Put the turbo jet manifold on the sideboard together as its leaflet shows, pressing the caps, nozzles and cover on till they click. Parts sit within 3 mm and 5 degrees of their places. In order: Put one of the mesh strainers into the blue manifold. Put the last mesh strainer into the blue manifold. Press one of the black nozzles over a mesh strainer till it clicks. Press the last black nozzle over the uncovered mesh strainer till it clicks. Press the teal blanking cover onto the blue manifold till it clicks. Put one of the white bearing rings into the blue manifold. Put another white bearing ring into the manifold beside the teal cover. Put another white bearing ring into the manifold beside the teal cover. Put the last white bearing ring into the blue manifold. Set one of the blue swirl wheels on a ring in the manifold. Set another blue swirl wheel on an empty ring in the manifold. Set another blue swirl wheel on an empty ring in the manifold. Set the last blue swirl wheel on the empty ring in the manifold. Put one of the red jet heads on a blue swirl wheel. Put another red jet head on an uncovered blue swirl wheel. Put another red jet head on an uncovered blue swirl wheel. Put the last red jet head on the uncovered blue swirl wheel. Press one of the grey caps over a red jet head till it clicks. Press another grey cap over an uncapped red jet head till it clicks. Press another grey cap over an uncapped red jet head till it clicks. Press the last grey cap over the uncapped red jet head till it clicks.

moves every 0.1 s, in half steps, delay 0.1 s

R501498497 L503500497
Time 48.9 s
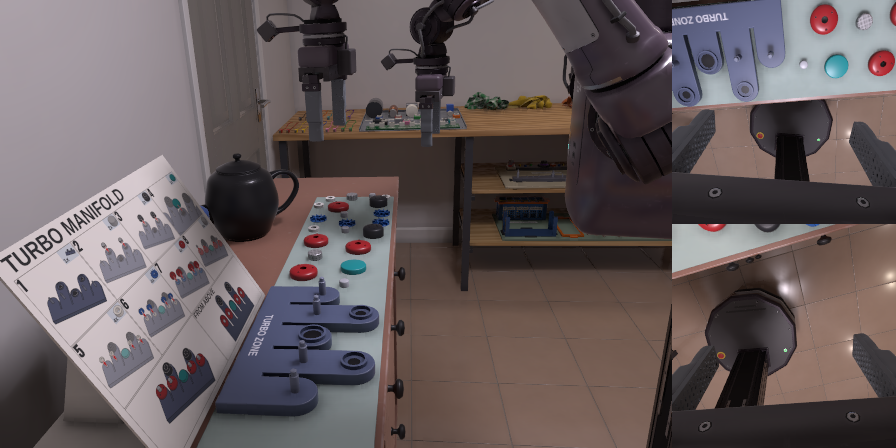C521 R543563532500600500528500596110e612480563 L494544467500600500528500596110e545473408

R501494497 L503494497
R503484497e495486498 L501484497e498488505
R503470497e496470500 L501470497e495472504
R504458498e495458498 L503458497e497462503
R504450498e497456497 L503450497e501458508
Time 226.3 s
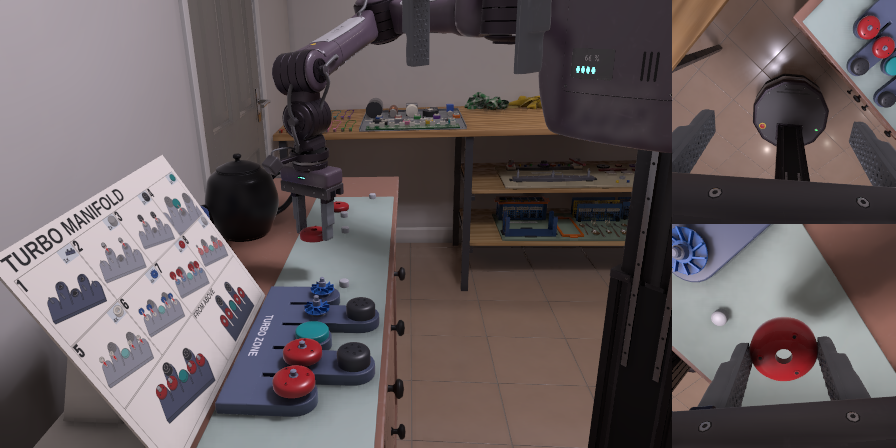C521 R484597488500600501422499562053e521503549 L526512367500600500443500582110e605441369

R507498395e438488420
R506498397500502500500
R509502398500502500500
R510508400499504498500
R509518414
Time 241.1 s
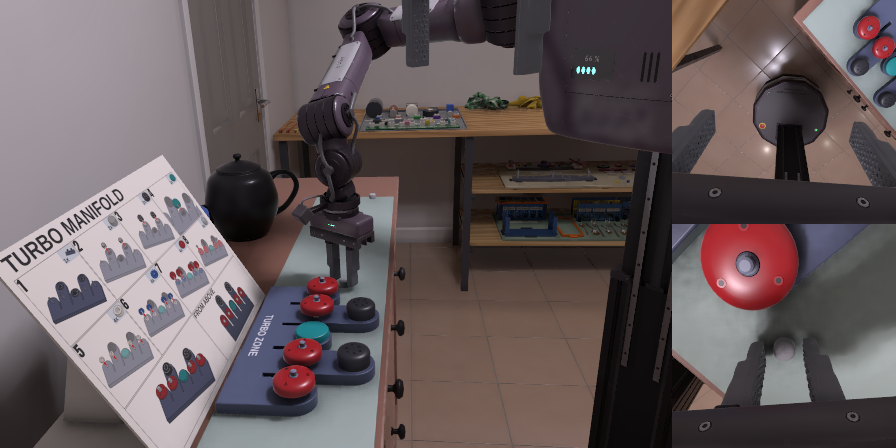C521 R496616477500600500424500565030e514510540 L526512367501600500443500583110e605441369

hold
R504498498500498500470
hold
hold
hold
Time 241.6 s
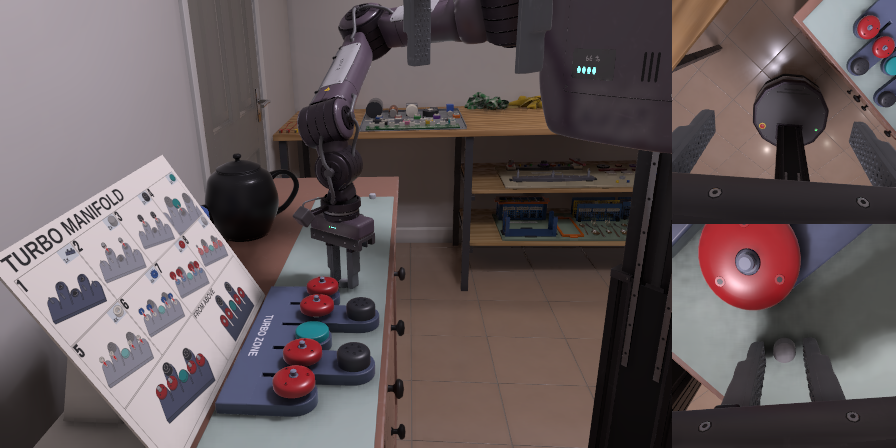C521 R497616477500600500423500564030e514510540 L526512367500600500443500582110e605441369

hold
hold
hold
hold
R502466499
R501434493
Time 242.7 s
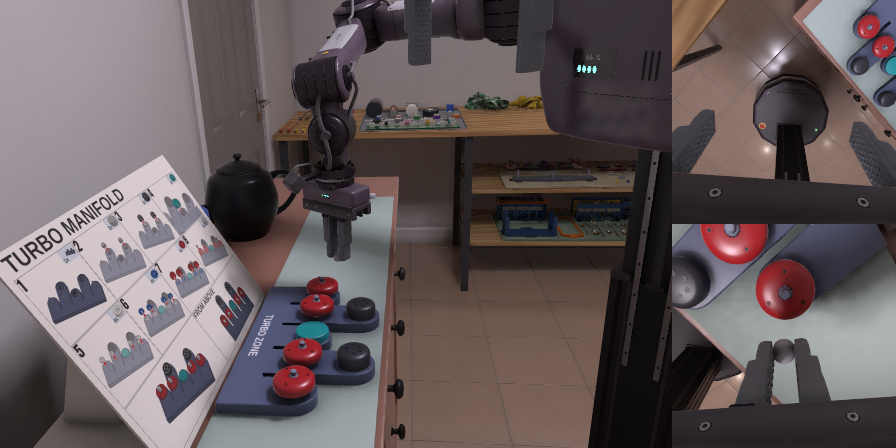C521 R494598466500600500424500565016e509506534 L527512368500600500443500583110e605441369

R482494390e452474388
R481496393e463480387
R483496394e477494390
R485498393e485494389
R484500391498502501500e496482382
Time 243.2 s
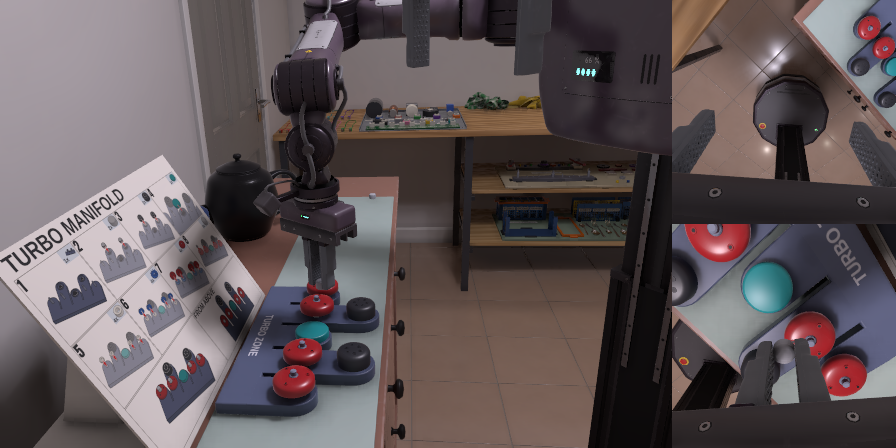C521 R488596436500600501424500565016e498503504 L526512367500600500443500582110e605441369

R482500390e505478378
R480496391e515490381
R482498401e523506390
R488500416e527510404
R492502440
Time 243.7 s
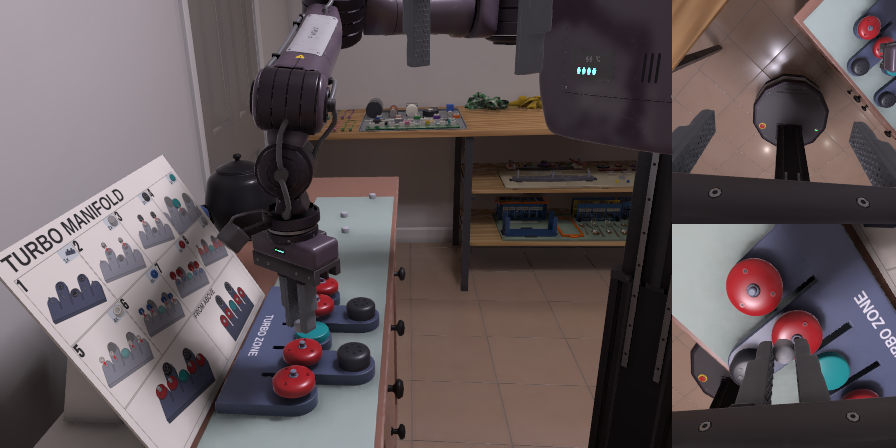C521 R482596406500600500424500565016e499500473 L526512367500600500443500582110e605441369

R495500463
R497500484
R501500497
hold
hold
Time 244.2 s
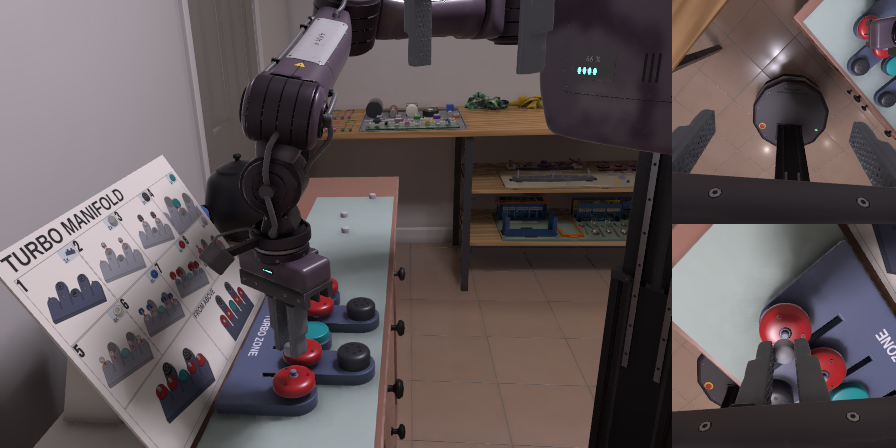C521 R481597396500600500424500565016e503501463 L526512367500600500444500583110e605441369

hold
hold
R503498503
R502498506
hold
hold
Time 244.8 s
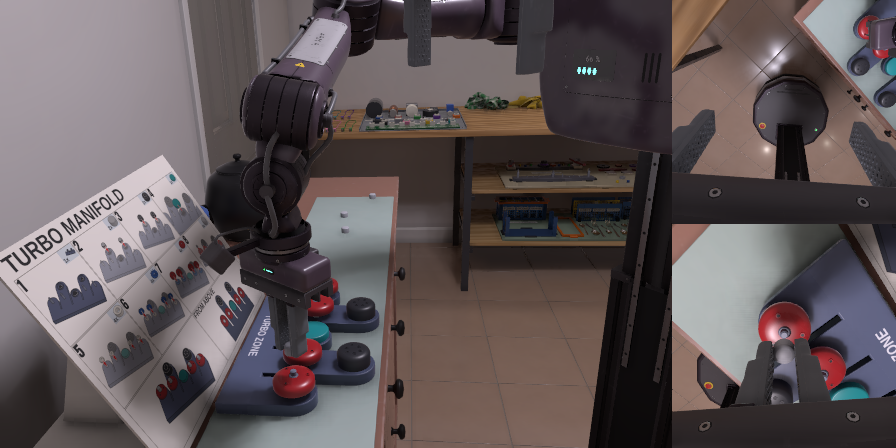C521 R481597397500600500424500565016e503501463 L526512367500600500443500583110e605441369

hold
hold
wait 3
R503514501
R503528501
R503528501
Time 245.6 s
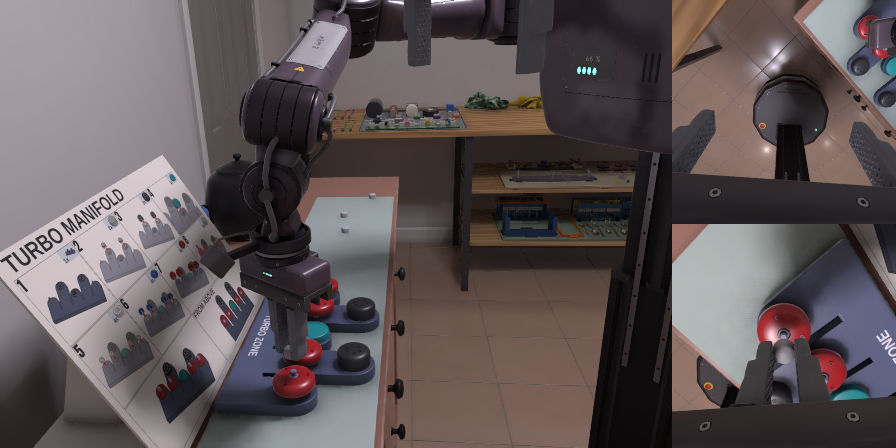C521 R481600397500600500424500565016e503503462 L526512367500600500444500583110e605441369

R503518501
R503514503
R503510503
R503510503
R503512501
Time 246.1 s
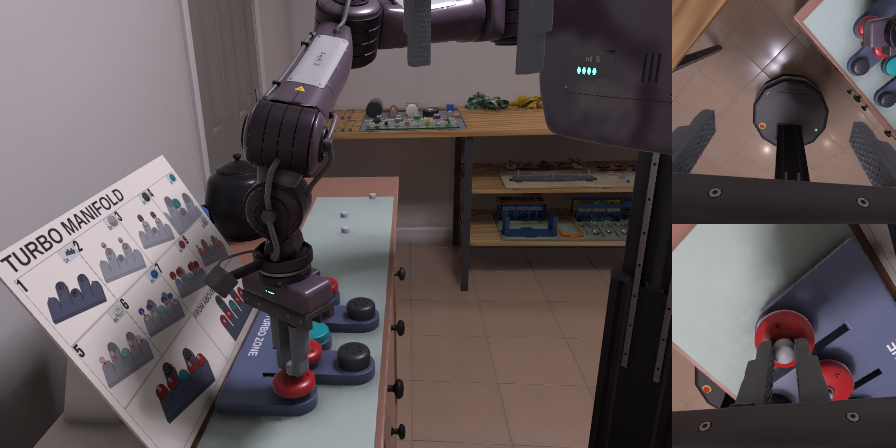C521 R481604397500600500424500565016e504505462 L526512367500600500444500583110e605441369

hold
hold
R503504503
hold
R503506503
R503512503
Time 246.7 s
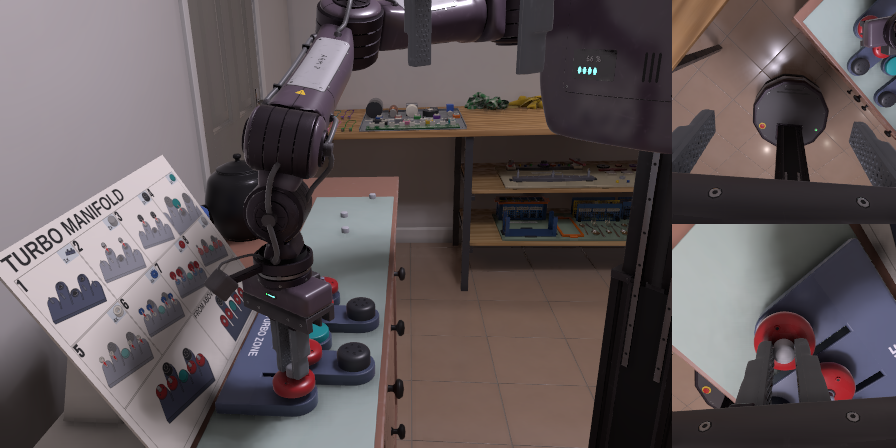C521 R481605397500600500424500565016e504506461 L526512367500600500443500583110e605441369

R503518503
R503522503
R503522501
R503524501
hold
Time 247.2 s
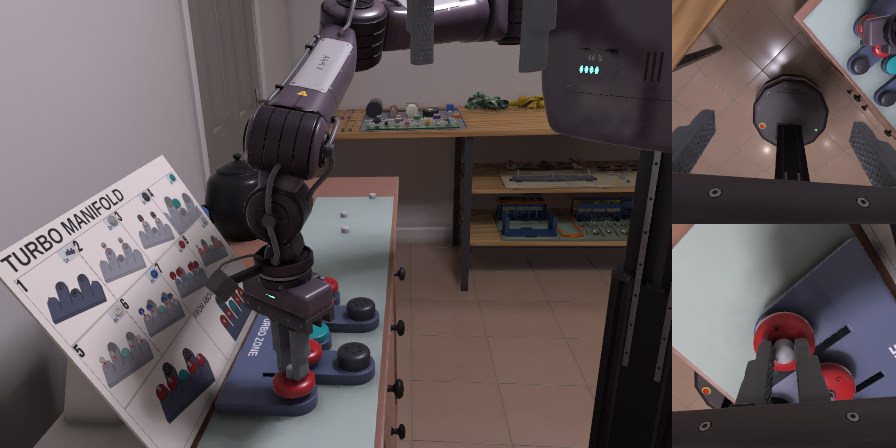C521 R481605397500600500425500566016e504507461 L527512368500600500443500583110e604441369

hold
R503512503
R503504503
R503502503
hold
hold
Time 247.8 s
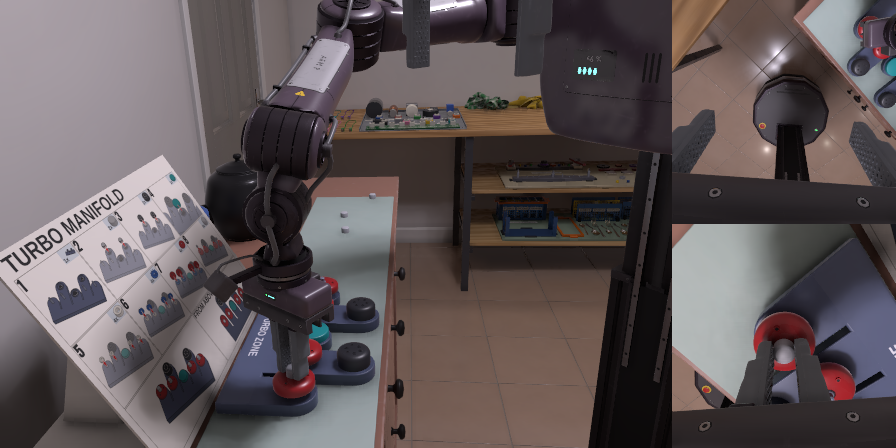C521 R481605397500600500424500565016e504507461 L526512367500600500443500582110e604441369

R503502501500500500510
hold
hold
hold
hold
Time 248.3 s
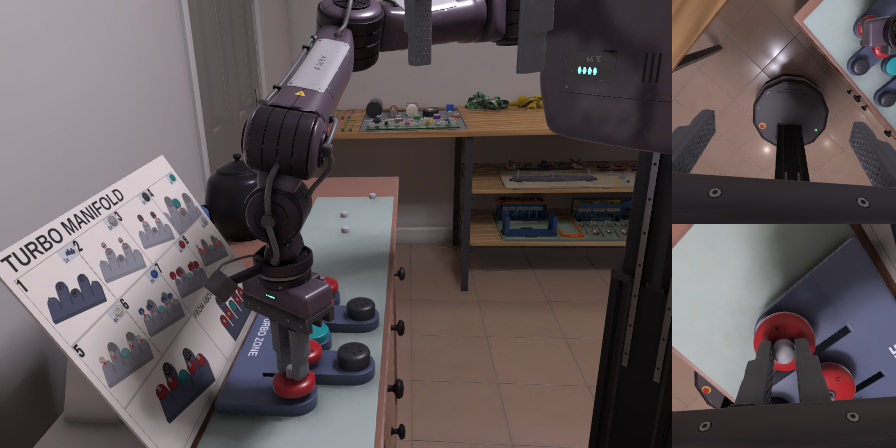C521 R481605397500600500424500565023e504507461 L527512367500600500443500583110e605441369

hold
R506482508
R506458519
R506450545e478468546
R509462579e472466577
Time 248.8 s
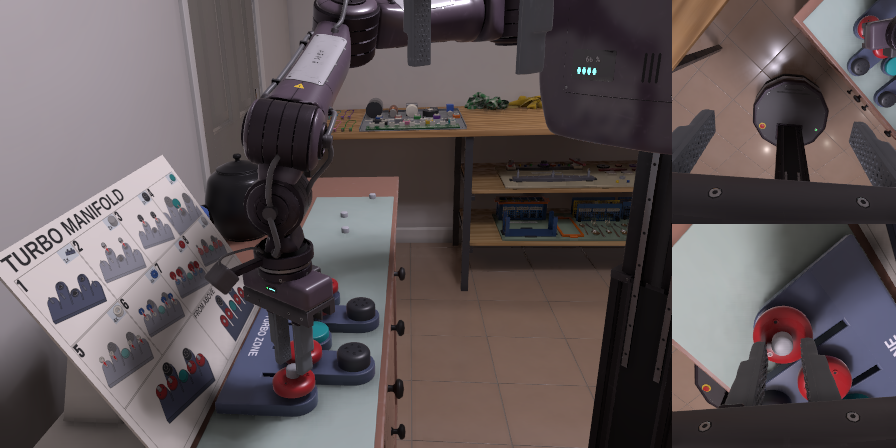C521 R481602398500600500424500565026e503504464 L526512367500600500443500583110e605441369

R512478599
R514488605
R514496605
R514498605
R515498602
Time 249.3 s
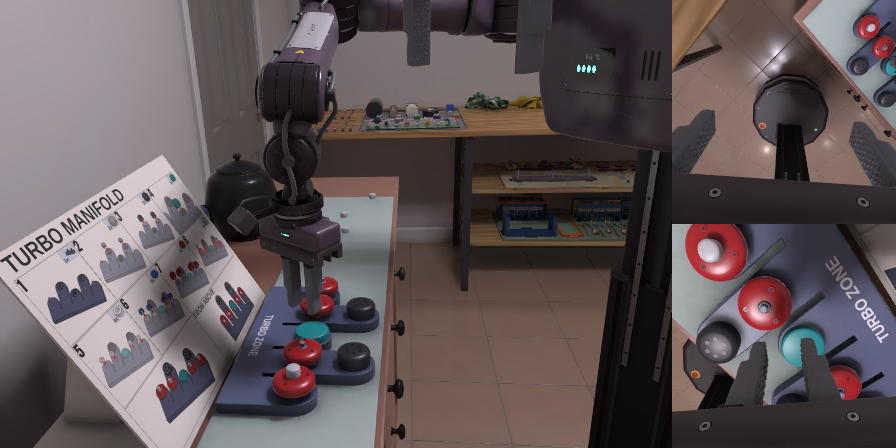C521 R484596424500600500424500565026e497498491 L526512367500600500444500583110e605441369

R515498602
R514500605500500500503e520498594
R513500603e526494587
R515498602e533498588
R515498602e540506585
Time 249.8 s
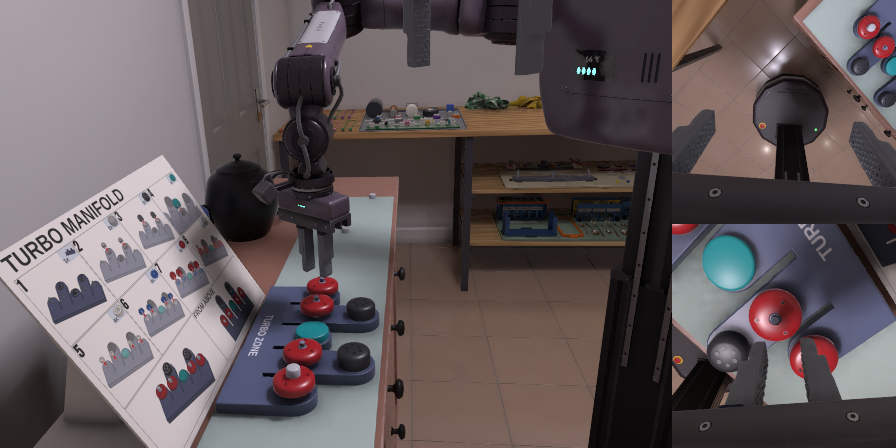C521 R487596452500600499424500565026e502498519 L526512367500600500443500582110e605441369

R515500602
R513498603
R513498603
R515498602
R515498602
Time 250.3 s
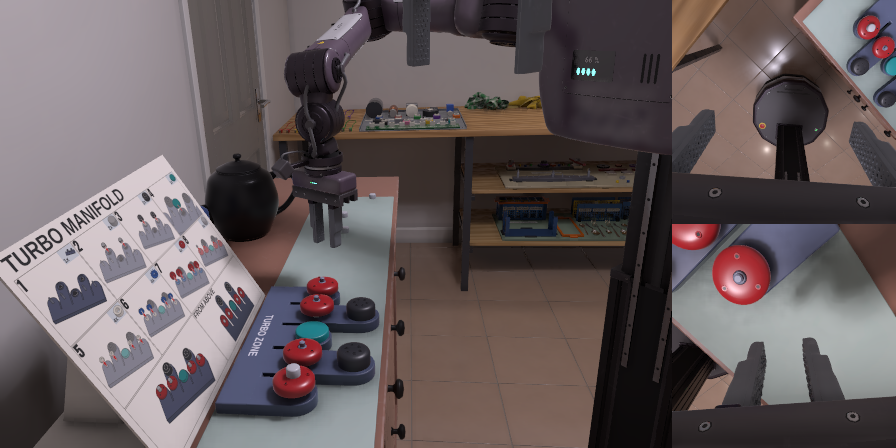C521 R490596484500600499424500565029e522503549 L526512367500600500443500582110e605441369

R513498603
R515500602e580512551
R515500602e574494540
R513500603e569478534
R513498603e563472525
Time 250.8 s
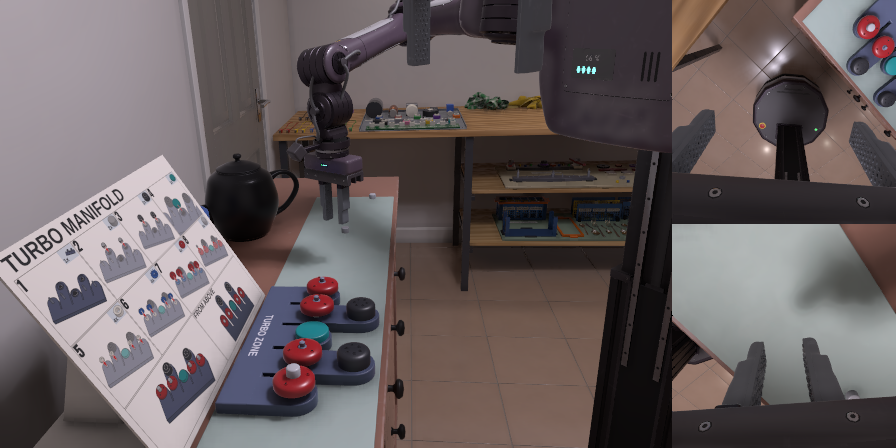C521 R494596513500600499424501565029e545504563 L526512367500600500444500583110e604441369

R513502601e561478520
R513508601
R513522592
R510538574
R508546549
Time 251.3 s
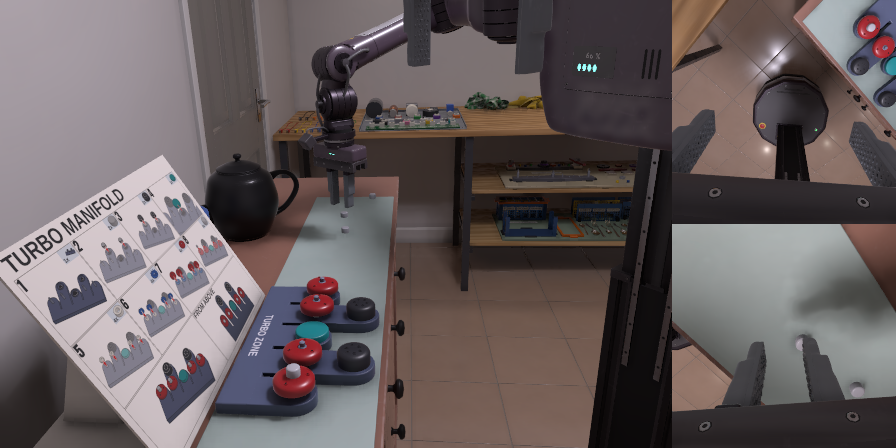C521 R497599538500600499424501565029e558500567 L526512367500600500444500583110e604441368

R505540522
R503526503
hold
hold
hold
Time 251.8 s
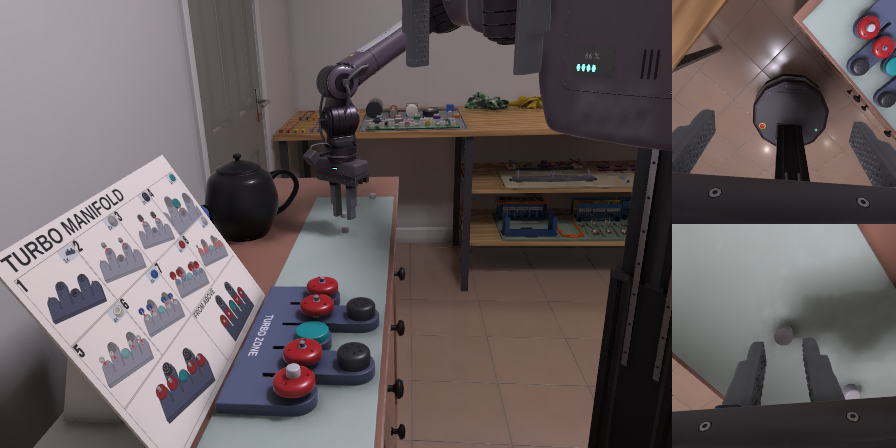C521 R497608544500600500424500565029e557500567 L526512367500600500443500583110e604441368

hold
hold
hold
R501498497
hold
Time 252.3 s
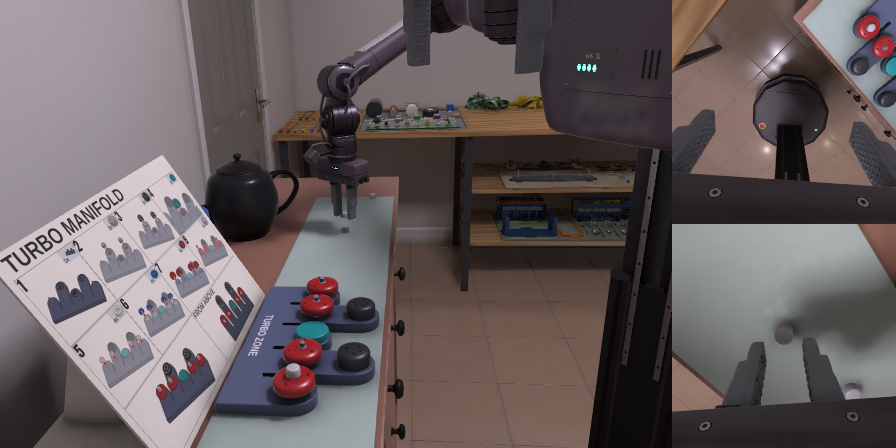C521 R497608544500600500424500565029e557500567 L526512367500600500443500583110e604441369

hold
R504498498
hold
R502502499
R502520499
R503536501
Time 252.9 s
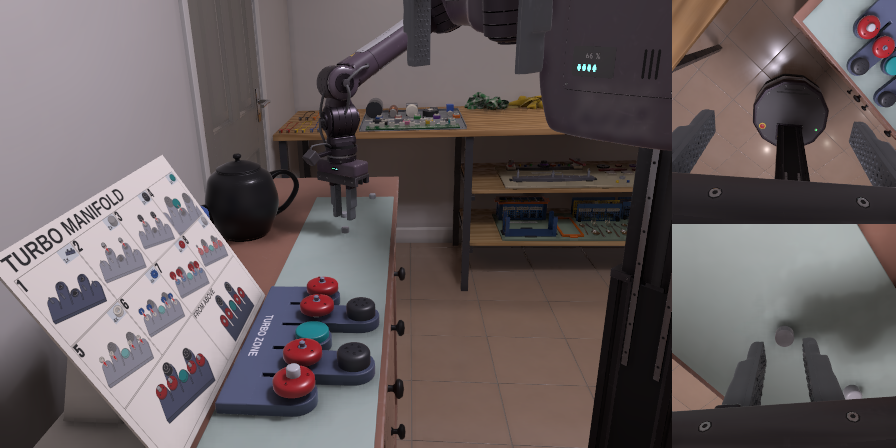C521 R497610544500600500424500565029e556500566 L526512367500600500443500583110e604441368

R503534501
R503524501e482510494
R504512500e493510499
hold
hold
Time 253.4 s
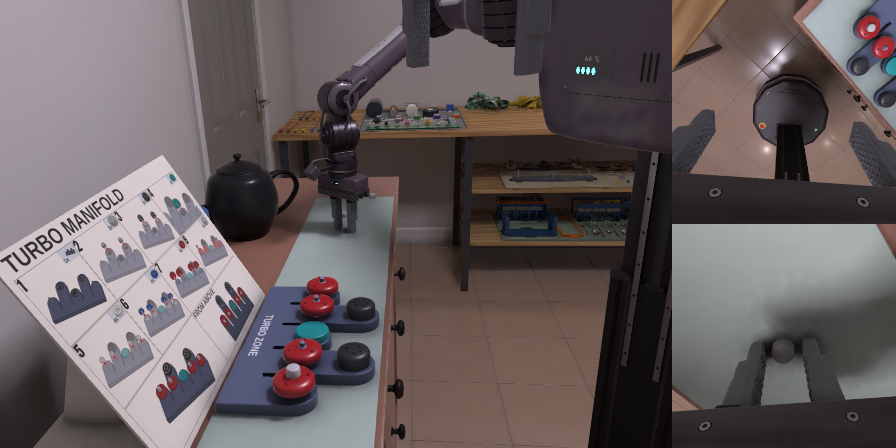C521 R497616544500600500424500565029e553501566 L526512367500600500443500582110e604441369

R502498499501500502470
hold
hold
hold
hold
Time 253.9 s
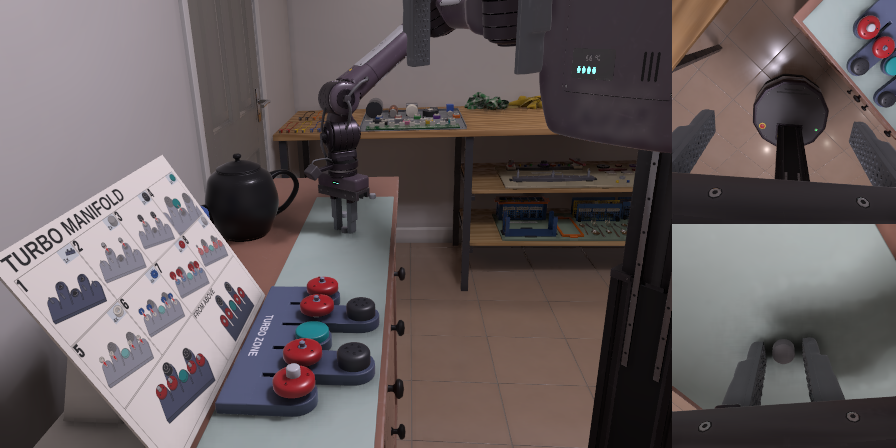C521 R497616544500600500424500565023e553501566 L526512367500600500443500582110e604441369

hold
hold
hold
R504466498
R501434493
R500420470
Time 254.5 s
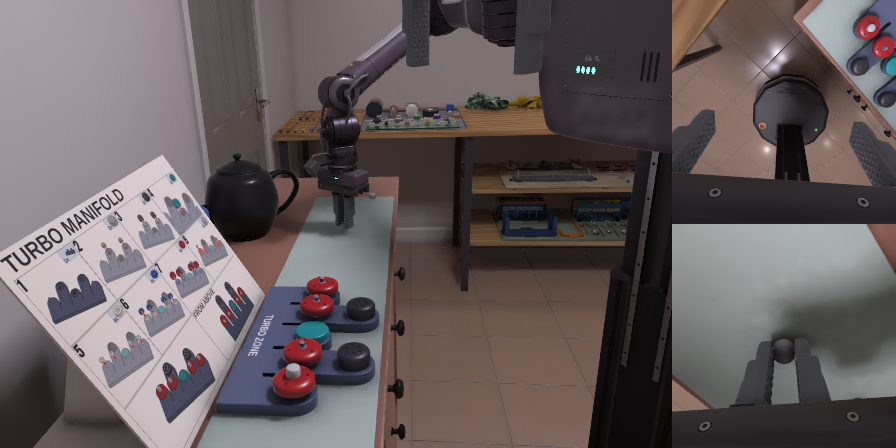C521 R497611544499600500424499565016e555501566 L526512367500600500443500583110e604441369

R498422440
R494442414e472510495
R489468396e444516485
R488486390499500498500e423512478
R490496389e415510469
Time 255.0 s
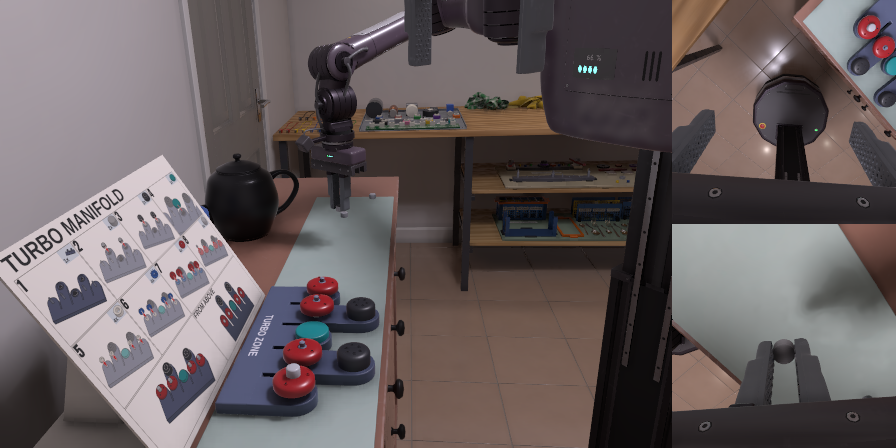C521 R495596523500600500424500565016e552501566 L526512367500600500443500582110e604441369

R490498389
R492498388
R492498390
R492498390
R490498389
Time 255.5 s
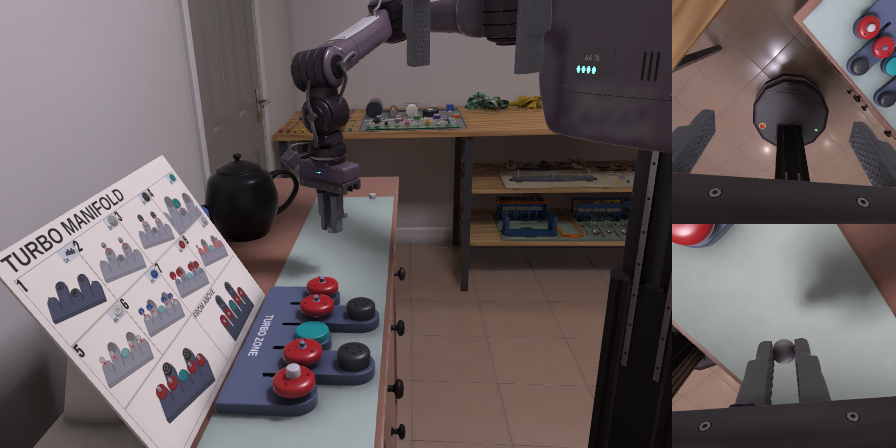C521 R491596493500600500424500566016e528503554 L526512367500600500444500583110e605441369

R490498389
R490498389
R492498390
R492498390e441498401
R491496391 Le494502507
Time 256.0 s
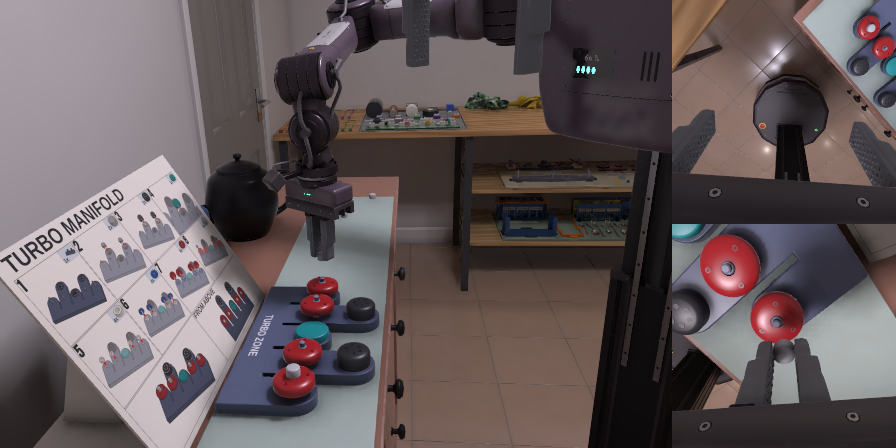C521 R488597462500600500425500566016e508505532 L526512367500600500444500583110e605441369

R491494391
R492498388e468494390
R491500391e475488385
R489498392e486474380 Le493502503
R492500399e496476389
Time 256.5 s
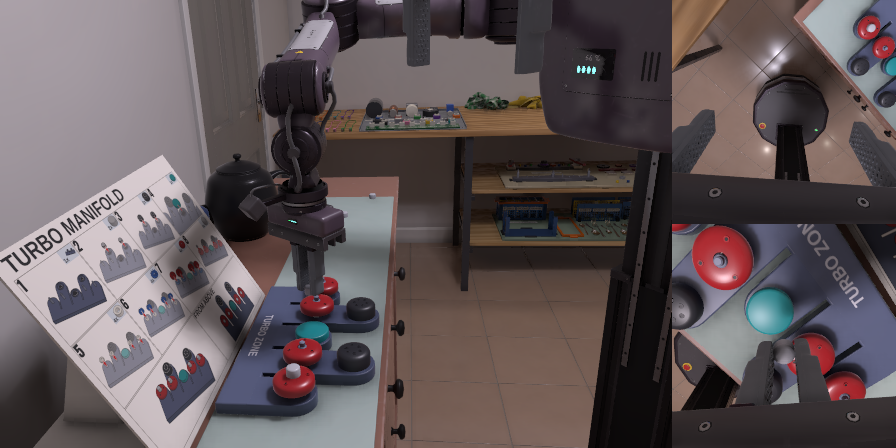C521 R484597428500600500425500566016e497501496 L526512367500600500443500582110e605441369

R493498412e504490403
R498500438
R499502461
R499500483
hold
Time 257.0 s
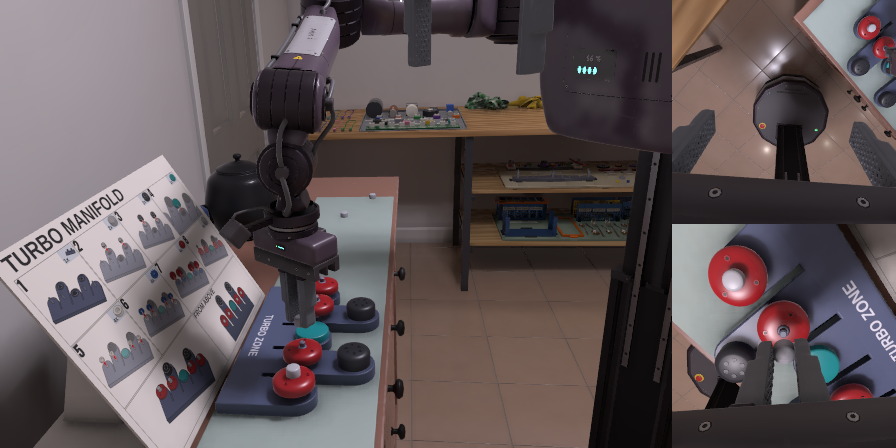C521 R482597413500600500424500566016e498500480 L526512367500600500443500582110e605441369

hold
hold
hold
hold
hold
hold
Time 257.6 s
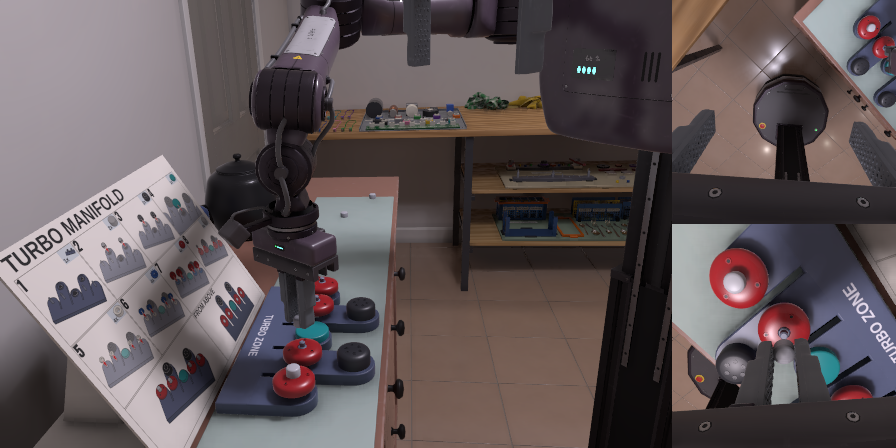C521 R482597413500600500424500566016e498500480 L526512367500600500443500582110e605441369

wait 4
R503498503
hold
hold
hold
R504514498
R504528498
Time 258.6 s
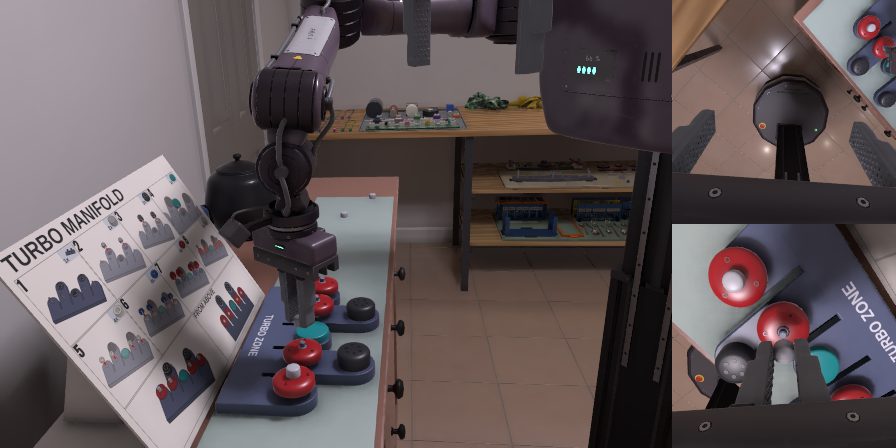C521 R482597413500600500424500566016e498501480 L526512367500600500443500583110e605441369

R503528501
R502520504
R503514501
R504510500
R503510501
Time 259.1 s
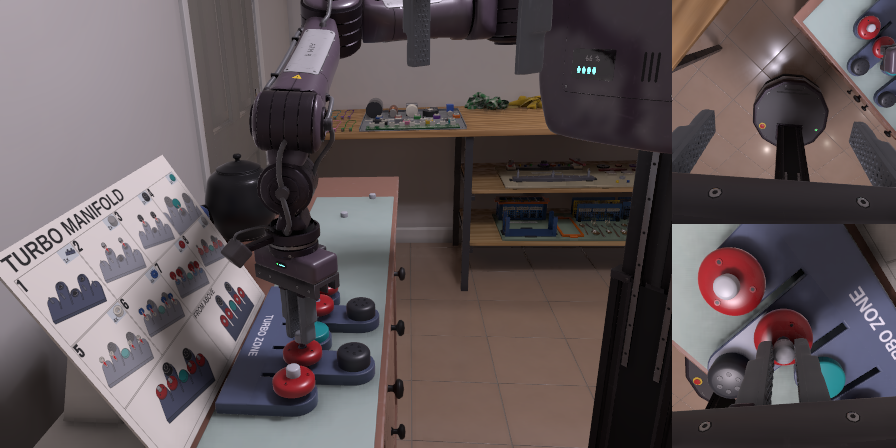C521 R482604413500600500424500565016e498504479 L526512367500600500443500583110e605441369

R503510501
R503506501
hold
hold
R503510501
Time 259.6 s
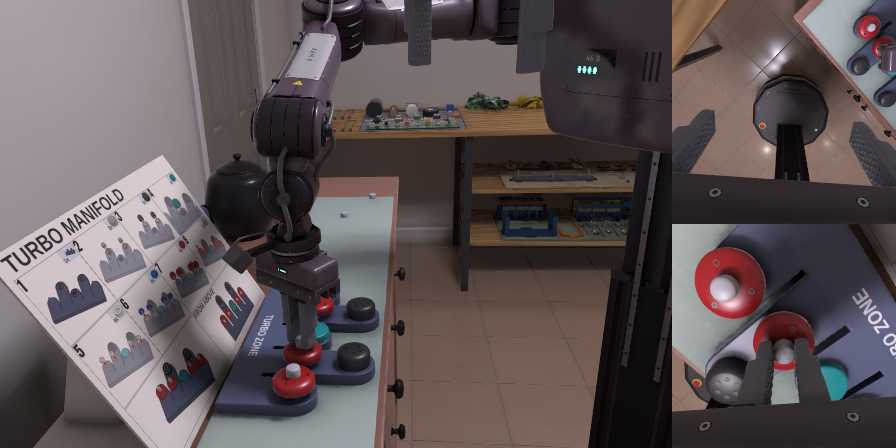C521 R482605413500600500424500566016e498505479 L527512367500600500443500583110e605441369

R503518501
R503520501
R503522501
R503522501
hold
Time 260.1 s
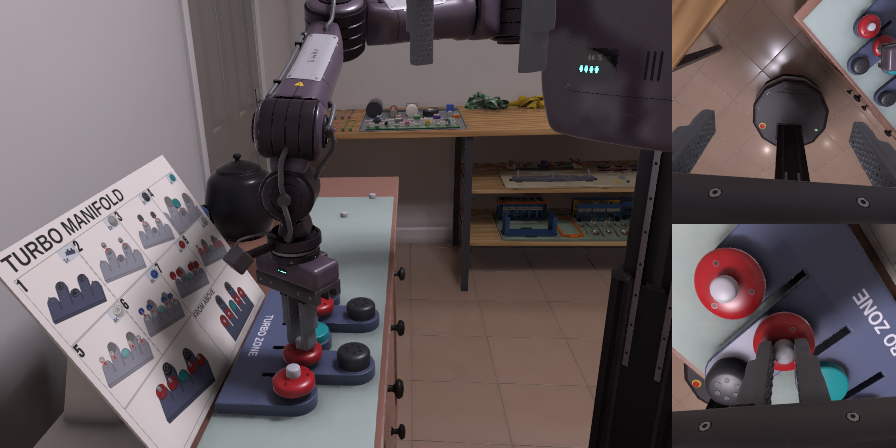C521 R482605413499600500425500566016e498505478 L527512368500600500444500583110e604441369

hold
R503512503
R503504503
R503502503
R503500501
hold
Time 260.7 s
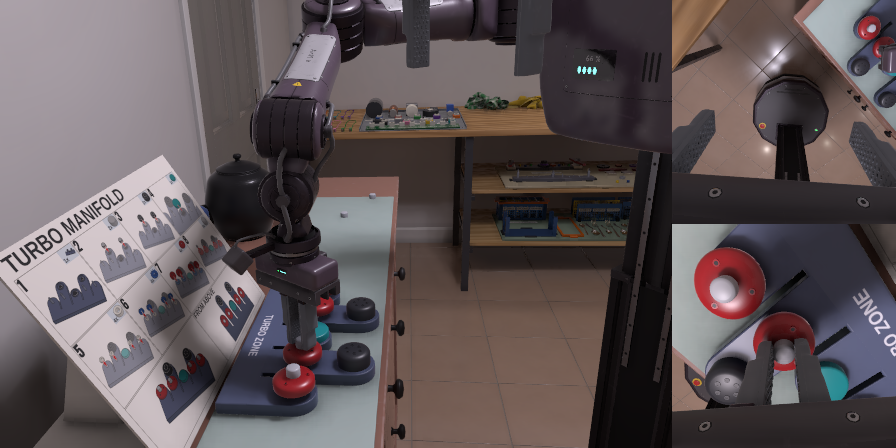C521 R482605413500600500424500565016e498505479 L526512367500600500443500582110e605441370

hold
R503500501500500500510
hold
hold
hold
hold
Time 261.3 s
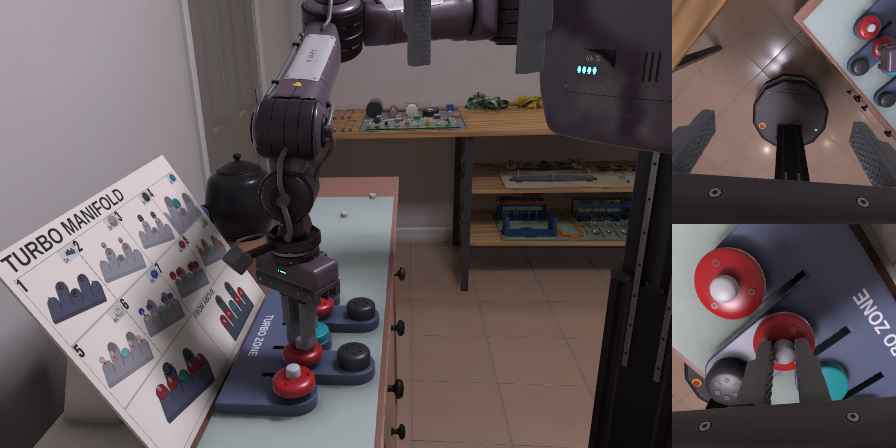C521 R482605413500600500424500566026e498505479 L526512367500600500443500582110e605441369

hold
R503494503
R506472515
R507450532500502500500
R512454564e492468564
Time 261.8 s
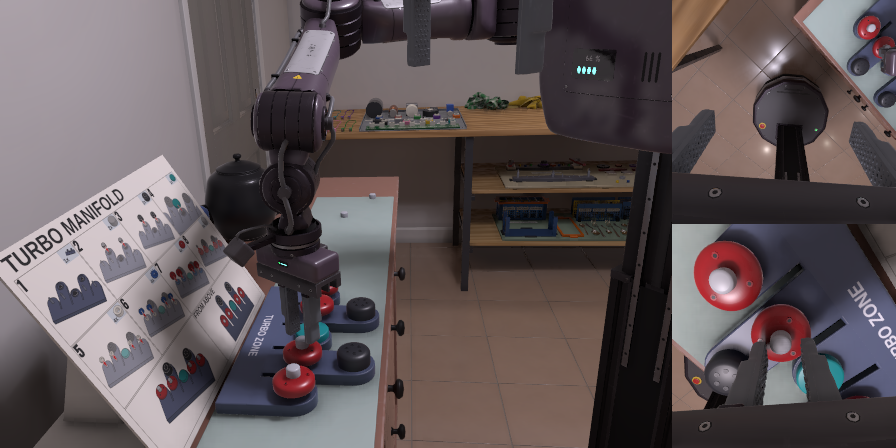C521 R483600416500600500425500566026e497502484 L526512367500600500443500582110e605441369

R516470595
R519484607500502500500
R520494609
R520498609502502499500
R520498609
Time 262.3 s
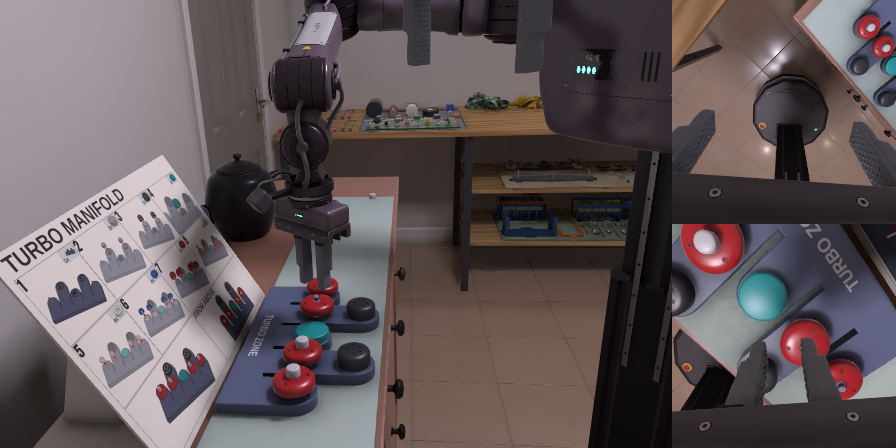C521 R487596445500600500426500567026e499499512 L526512368500600500444500583110e605441369

R519498607
R519500607500502500503
R518500608
R516498609
R516498609502502499500
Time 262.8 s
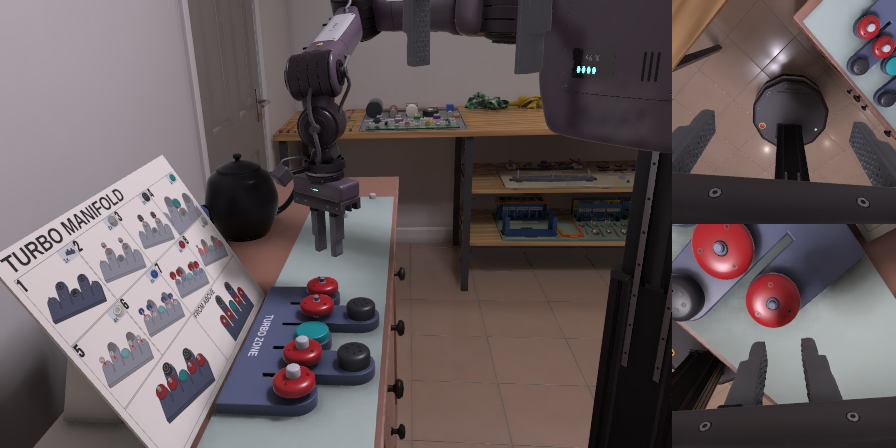C521 R491596472500600500427500568029e510501535 L526512367500600500443500583110e605441369

R514498609
R513498607500502500500
R513500607500502500500
R511500608
R509498609500502500500
